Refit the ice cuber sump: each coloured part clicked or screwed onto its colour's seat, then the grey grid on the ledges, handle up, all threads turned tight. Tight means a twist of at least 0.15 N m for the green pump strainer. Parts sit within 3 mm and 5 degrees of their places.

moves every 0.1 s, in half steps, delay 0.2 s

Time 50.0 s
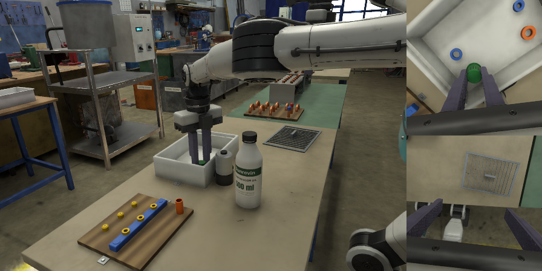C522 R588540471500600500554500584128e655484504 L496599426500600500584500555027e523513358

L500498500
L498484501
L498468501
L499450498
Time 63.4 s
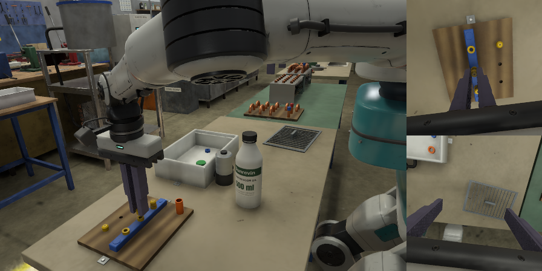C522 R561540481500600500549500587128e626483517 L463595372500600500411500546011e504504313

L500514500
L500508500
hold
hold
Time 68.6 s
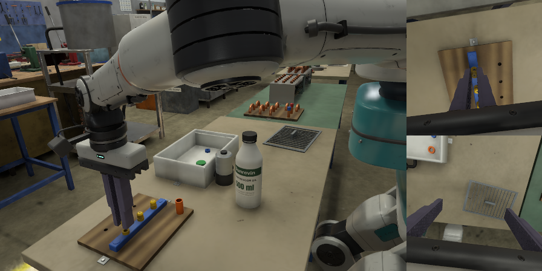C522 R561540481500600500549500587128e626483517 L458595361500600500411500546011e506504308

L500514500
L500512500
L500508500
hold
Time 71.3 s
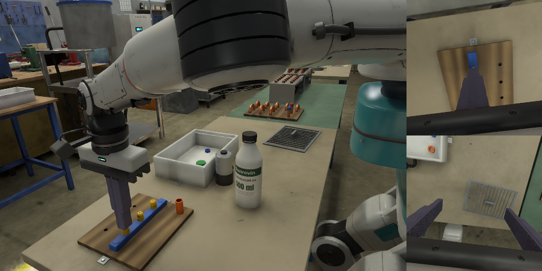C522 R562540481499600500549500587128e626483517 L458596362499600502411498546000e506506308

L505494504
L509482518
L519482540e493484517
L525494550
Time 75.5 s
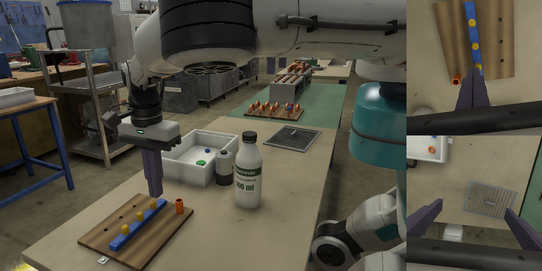C522 R561540481500600500549500587128e626483517 L474590382500600500411500546008e504501314

L531512499
L515520499
L506516499
hold
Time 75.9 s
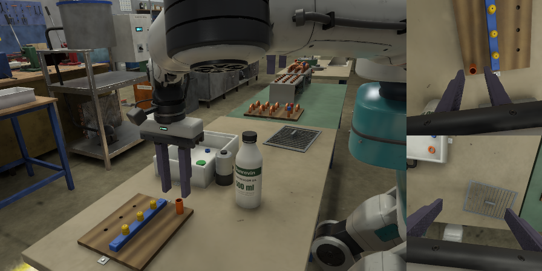C522 R561540481500600500549500587128e626483517 L483591381499600500411499546041e504502312

hold
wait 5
L498500501
hold
hold
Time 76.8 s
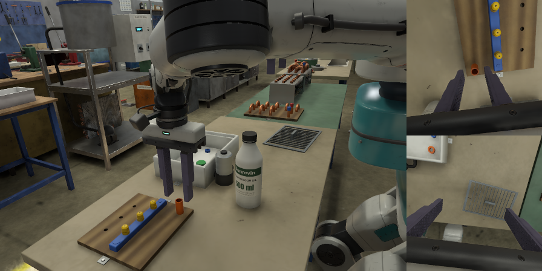C522 R561540481500600500549500587128e626483517 L484592381500600500411500546041e504502312

hold
L501518502e498498508
L501536502499502498500
L498540501
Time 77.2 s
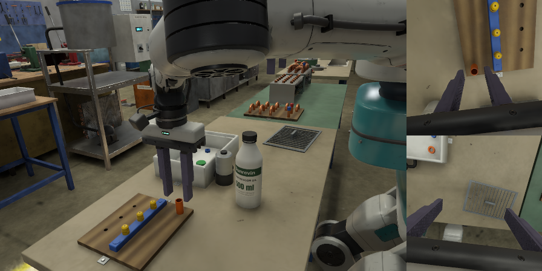C522 R561540481500600500549500587128e626483517 L484593381500600500411500546041e504502312

L500538500500500500460
L500526500
L500512500
hold
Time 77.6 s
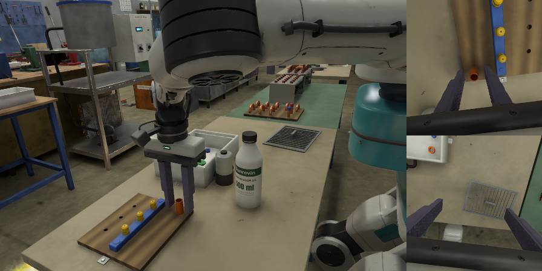C522 R561540481500600500549500587128e626484517 L484601381501600500412501547041e503505315

L500500500
hold
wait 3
L500490500
L502478504500502500500
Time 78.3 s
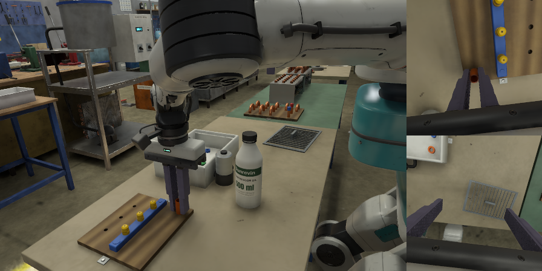C522 R561540481500600500549500587128e626484517 L484602381500600500412501547016e503505315

L509466525500508500500
L519456549500516500500
L525446568500522500500
L530442577500524500500
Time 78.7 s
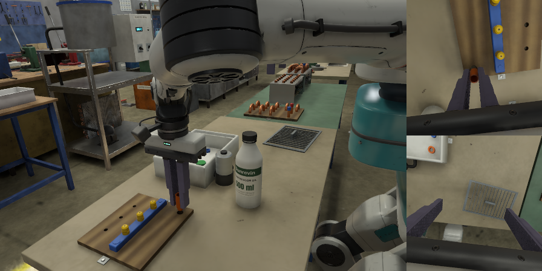C522 R561540481500600500549500587128e626484517 L485596385500600500414500550016e502502318

L530442581500524500500
L531446583500526500500e493470572
L534456589500526500500
L535468590500528500500
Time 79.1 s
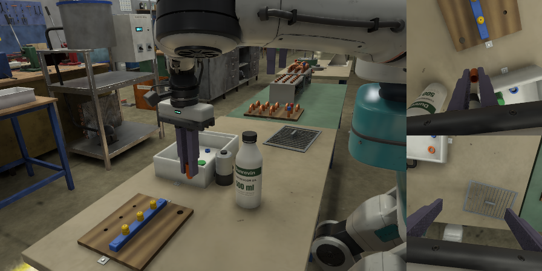C522 R561540481500600500549500587128e626484517 L491585400500600500423500564016e501499328

L530484577502524499500
L524494562502520499500
L523500560500520500500
L525506568500520500500
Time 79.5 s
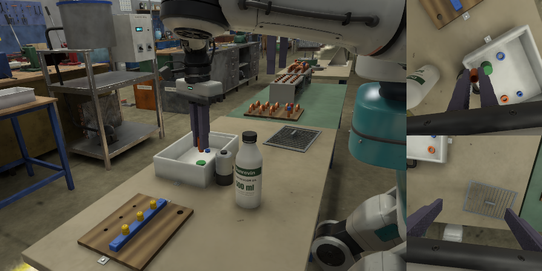C522 R561540481500600500549500587128e626483517 L498578418500600499437501578016e500495345

L530514581503524501500
L533520591503528501500
L535524595501530502500
L535528590500528500500
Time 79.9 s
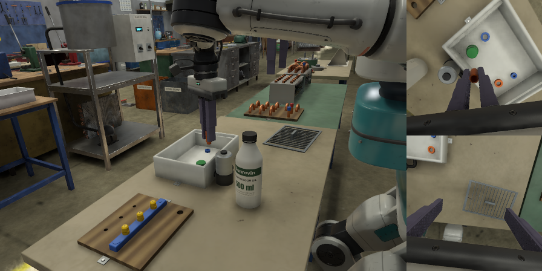C522 R561540481500600500549500587128e626483517 L504580436501600500453501588016e504499365

L526542570503522501500
L517554548503514501500
L506558524501508502500
L502550508
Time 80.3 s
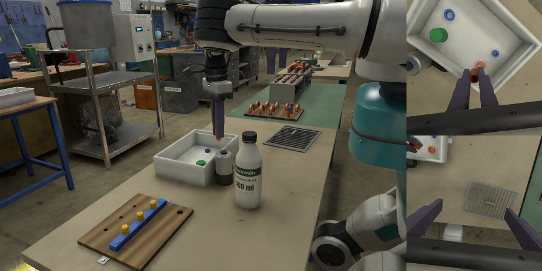C522 R561540481500600500549500587128e626483517 L511586452501600499469501595016e510504379

L500528500
hold
hold
L499500498
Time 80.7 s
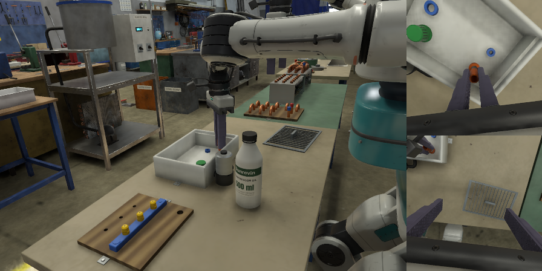C522 R561540481500600500549500587128e626483517 L512596455500600500473500596016e512510383

hold
hold
L499504503
L499508503
L500512500e502502504
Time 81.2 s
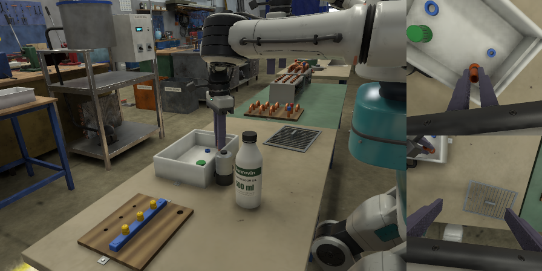C522 R561540481500600500549500587128e626483517 L512596455500600500472500596016e512510382

L500512500e502502504
L501512502e502502499
L500514500
L499522498
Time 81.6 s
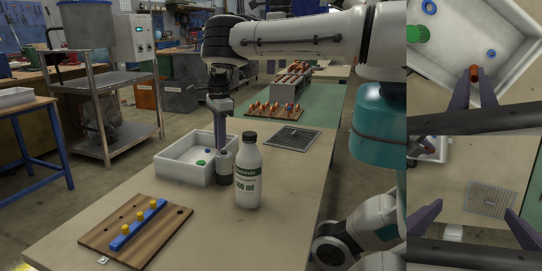C522 R561540481500600500549500587128e626483517 L512599455500600500472500596016e512511383

L499530498
L500538496
L499548494
L499550494
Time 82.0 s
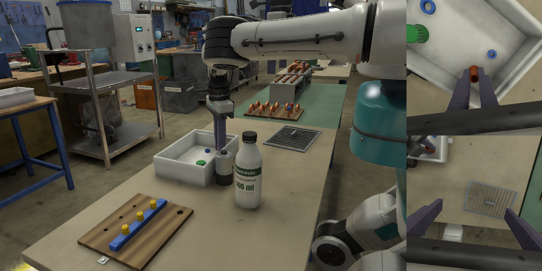C522 R562540481500600500549500587128e626483517 L512600455500600500472500596016e513511383

hold
hold
L500536496
L498524496
L499512498
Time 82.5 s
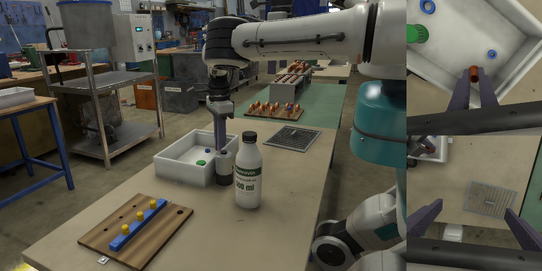C522 R562540481500600500549500587128e626483518 L512600455500600500472500596016e513512383

L500500500
L500498500
L500496500
hold
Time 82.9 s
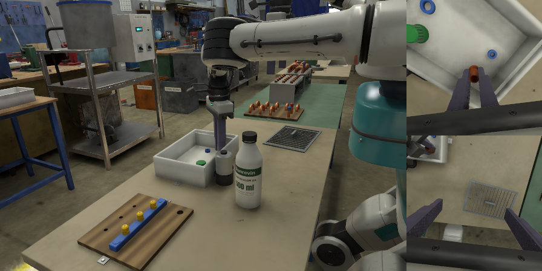C522 R561540481500600500549500587128e626483517 L512600455500600500472500596016e512511383

hold
L500498500500500500512
L500500500
hold
L500498500
L500486500
L500470500
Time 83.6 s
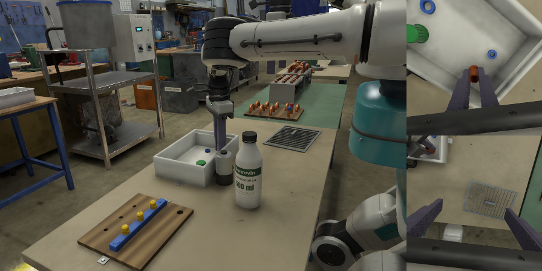C522 R561540481500600500549500587128e626483517 L512600455500600500472500596028e512511383

L499450498
L496438493500498500500
L486446474500492500500
L474464455500488500516
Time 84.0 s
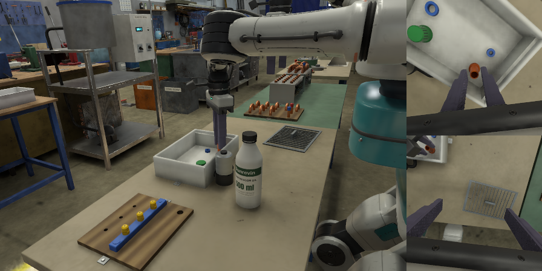C522 R561540481500600500549500587128e626483517 L511593455500600500472500596028e512508382

L460482433500482500500
L454494418499478498500
L450500411499476498500
L448502412499474498500e477488419
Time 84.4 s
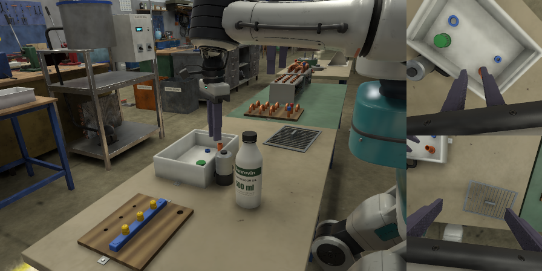C522 R561540481500600500549500587128e626483517 L506585446499600500464500593028e506502372

L448502412500474500500
L448500412500476500500
L450500411497476499500
L448502412497476499500
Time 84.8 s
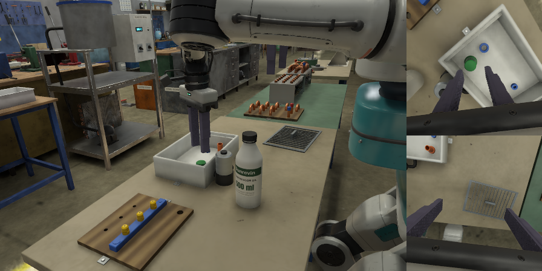C522 R561540481500600500549500587128e626484517 L495585426500600501447499585044e501499353

L448504412500476500500
L450506411500476500500
L450510411498476501500
L448512412498476501500e509502441
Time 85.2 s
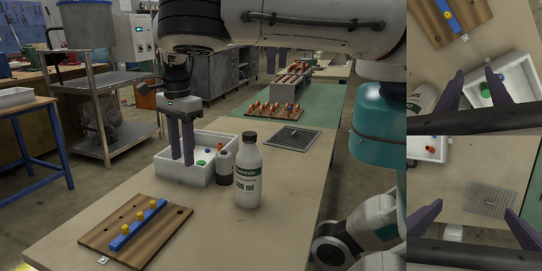C522 R561540481500600500549500587128e626483517 L483585407500600501432500573044e500500335

L448512412500476500500e511502444
L449510414500476500500e514504445
L455510420500478500500
L460512430498480501500
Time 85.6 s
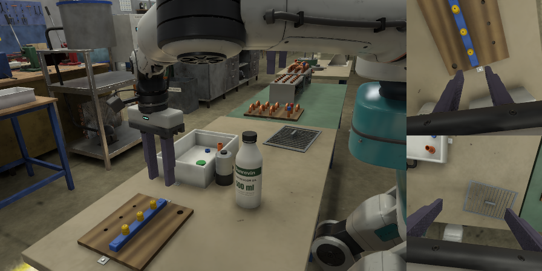C522 R561540481500600500549500587128e626483517 L471588385500600501418500558044e503501318

L474522455498486501500
L486528478
L495520491
L498506496500500500500
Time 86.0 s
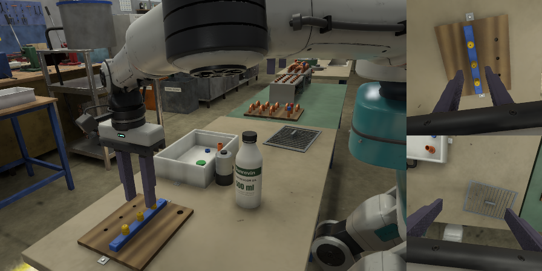C522 R561540481500600500549500587128e626483517 L464590373500600501412500547044e504503312

L500500500
hold
hold
hold
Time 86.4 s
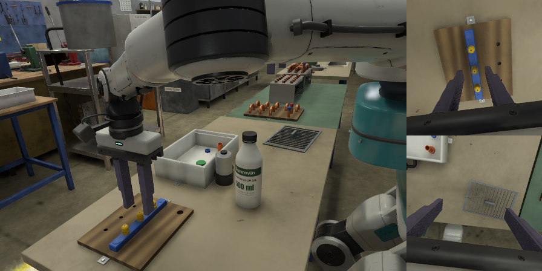C522 R561540481500600500549500587128e626483517 L463593372500600500412500547044e504504312

L500516500
L498534501
L500542500
L500538500500500500460
L500524500500500500460
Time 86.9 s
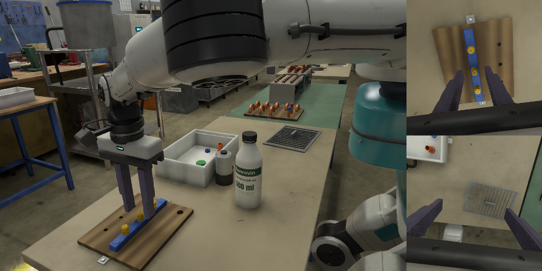C522 R561540481500600500549500587128e626483517 L463597372500600500412500547044e504505313

L498510501500500500460
L498502501500498500471
L500502500
hold
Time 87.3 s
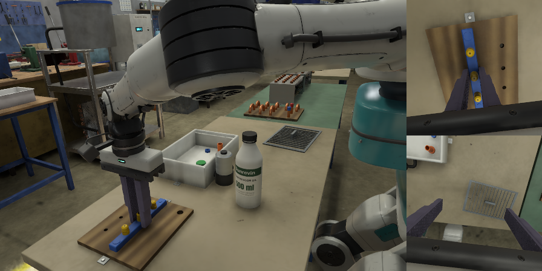C522 R561540481500600500549500587128e626483517 L463602372500600500412500547019e503508314

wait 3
L502490499
L502478504
L510464527
L520456550
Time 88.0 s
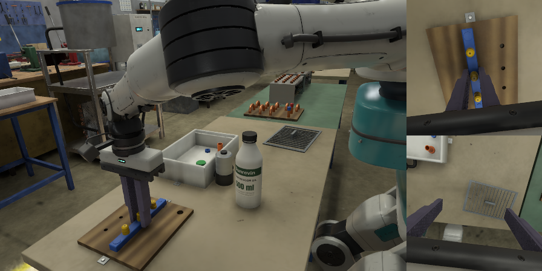C522 R561540481500600500549500587128e626483517 L463602372501600500411500546019e503507314

L527446567498502501500e490472537
L530440577e491464546
L531442583
L536450588
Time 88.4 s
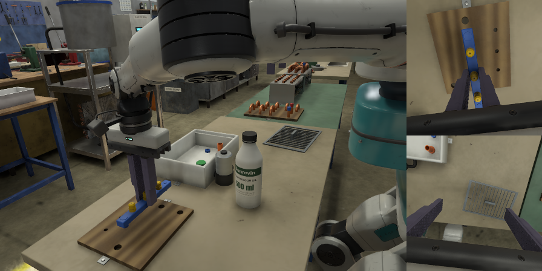C522 R561540481500600500549500587128e626483517 L468590383500600500412500547019e501501321

L536466592
L538482596
L540494599
L538498600
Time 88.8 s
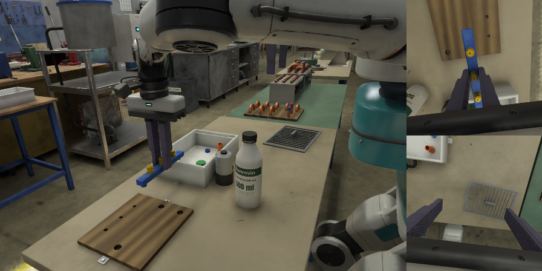C522 R561540481500600500549500587128e626483517 L475581403500600499412500547019e500498336

L538500600
L538500600e515498587
L538502596
L535500590
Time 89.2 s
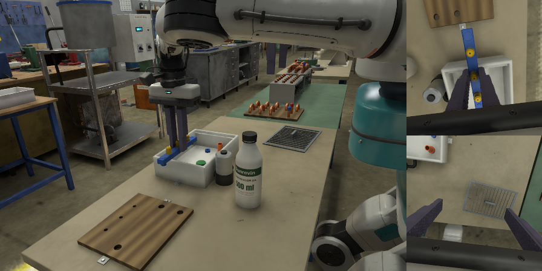C522 R561540481500600500549500587128e626483517 L484581425500600499412501547019e501498357

L527506572
L518516551
L513540532
L509560520
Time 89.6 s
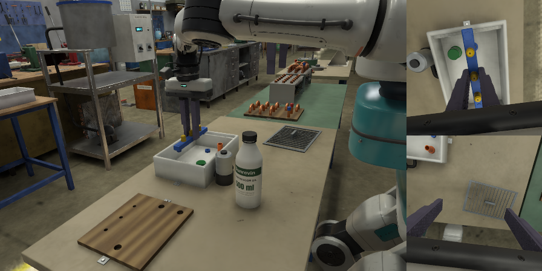C522 R561540481500600500549500587128e626483517 L491582443500600499412501547019e506501372

L504564512
L500552504
L501528502
L501508502
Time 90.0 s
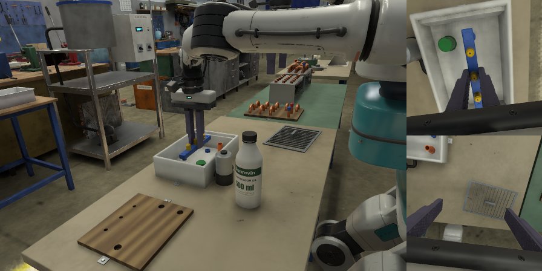C522 R561540481500600500549500587128e626483517 L492592446500600499412501547019e508507376

L500500500
hold
hold
L500502500
L500506500
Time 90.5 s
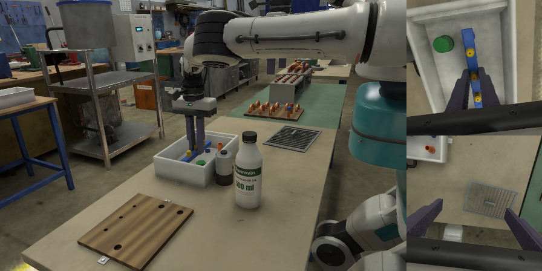C522 R561540481500600500549500587128e626483517 L492596447500600500412500547019e508509376

L500512500500502500500
L500514500
L500514500
L500514500
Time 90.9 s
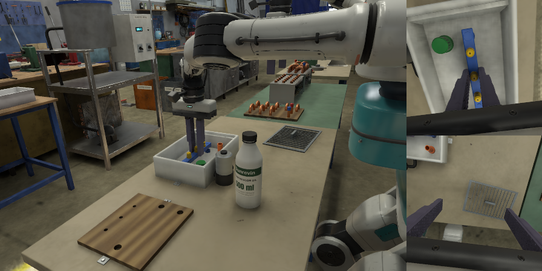C522 R561540481500600500549500587128e626483517 L492599447500600500412500548019e508510376

L499520498
L498526496
L499538494
L499548494
